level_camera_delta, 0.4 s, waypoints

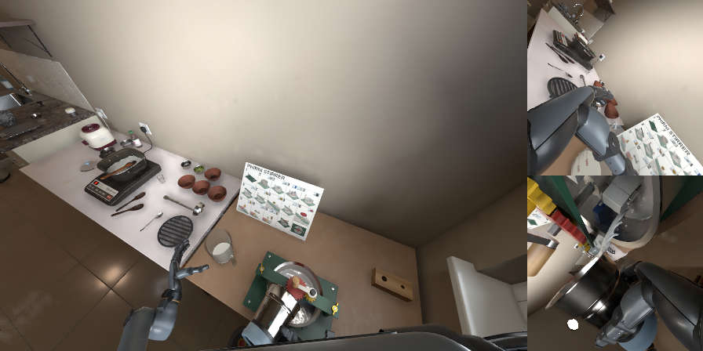R 18 695 51, -59 -72 36, -64 69 35, 89, tips 16 -10 122, 28 96 125, 6 94 125, -17 92 121. L -265 708 261, 68 4 73, 73 -2 -68, 96, tips 17 26 116, 30 -119 116, 6 -120 117, -19 -119 114. Base. Head -4 46. Camera 894, 0 72 69, 100 0 0

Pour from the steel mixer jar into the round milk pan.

R502499503495500504485t502531504i499482501m500480498r500495500 L500500500t500500500i500501501m500500500r500501500 B500500500
